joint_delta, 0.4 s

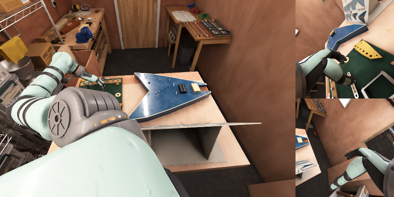R joints 147 41 -86 88 -103 109 -138, 339 38 574, 0 0 -100, 100 0 0, 81, tips 13 -10 103, 18 89 104, 3 90 105. L joints -49 47 57 78 136 -103 -51, 29 663 96, 1 -1 -100, -92 40 -1, 55, tips 13 -6 105, 20 -73 106, 5 -73 105. Torso joints 433. Base. Head 60 49. Camera 29 71 603, 33 57 -75, 87 -50 0

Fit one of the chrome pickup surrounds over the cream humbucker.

L504508514371522445416501t500500500i500500500m500501500 B500500500 E499499
